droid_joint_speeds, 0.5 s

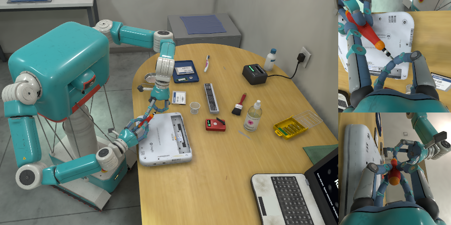R joints 34 40 -26 103 131 -39 -30, 494 -83 834, 19 98 10, 68 -21 71, 17, tips 0 -16 122, 14 0 122, 0 15 122, -16 0 122. L joints 96 31 -62 79 -84 89 -122, 511 10 839, -4 -22 -97, -98 18 0, 0, tips 0 6 111, 88 0 115, 0 -6 111, -86 0 117. Torso joints 251. Base. Camera 921 -764 1674, -30 65 -69, 90 44 3

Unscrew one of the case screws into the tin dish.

[0.01, -0.01, -0.01, 0.00, -0.01, 0.01, 0.00, 0.99, 0.000, 0.000, 0.000, 0.000, 0.000, 0.002, 0.000, 0.000, 0.000, 0.000, 0.000, 0.000, 0.00, 0.00, 0.00, 0.00, 0.00, 0.00, 0.00, 1.00, 0.000, 0.000, 0.000, 0.000, 0.000, 0.000, 0.000, 0.000, 0.000, 0.000, 0.000, 0.000, 0.000, 0.000, 0.000, 0.000]
